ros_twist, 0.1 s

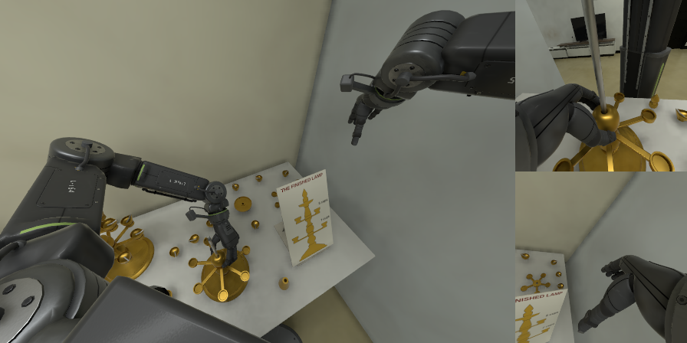R 556 -82 1206, 0 0 -100, 100 0 0, 81, tips 13 -10 103, 18 89 104, 3 90 105, -11 90 102, -24 88 86. L 260 191 878, -52 14 -84, 27 96 -1, 36, tips 12 -12 104, 20 -62 106, 5 -61 105, -9 -36 47, -18 -35 42. Base. Camera 131 27 1439, 66 22 -72, 32 -95 0

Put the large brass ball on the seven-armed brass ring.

right_twist: {linear: {x: 0.000, y: 0.000, z: 0.000}, angular: {x: 0.00, y: 0.00, z: 0.00}}
right_gripper: {position: 0.081}
right_thumb: {thumb_x: 0.000, thumb_y: 0.000, thumb_z: 0.000}
right_index: {index_x: 0.000, index_y: 0.000, index_z: 0.000}
right_middle: {middle_x: 0.000, middle_y: 0.000, middle_z: 0.000}
right_ring: {ring_x: 0.000, ring_y: 0.000, ring_z: 0.000}
right_little: {little_x: 0.000, little_y: 0.000, little_z: 0.000}
left_twist: {linear: {x: 0.000, y: 0.000, z: 0.000}, angular: {x: 0.00, y: 0.00, z: 0.00}}
left_gripper: {position: 0.022}
left_thumb: {thumb_x: 0.000, thumb_y: 0.000, thumb_z: 0.000}
left_index: {index_x: 0.000, index_y: 0.000, index_z: 0.000}
left_middle: {middle_x: 0.000, middle_y: 0.000, middle_z: 0.000}
left_ring: {ring_x: 0.000, ring_y: 0.000, ring_z: 0.000}
left_little: {little_x: 0.000, little_y: 0.000, little_z: 0.000}
cmd_vel: {linear: {x: 0.000, y: 0.000}, angular: {z: 0.00}}
